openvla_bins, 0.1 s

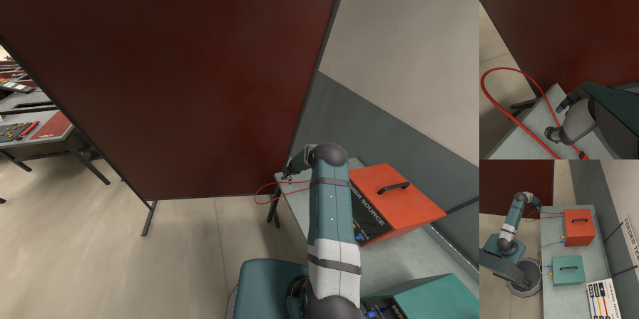R 308 136 1019, 26 79 56, -22 -52 83, 21, tips 16 22 124, 15 71 125, 6 44 74. Base. Camera 1749, 0 -68 -73

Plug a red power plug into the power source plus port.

146 128 131 134 131 122 56 128 128 128 128 128 128 128 128 128 128 128 128
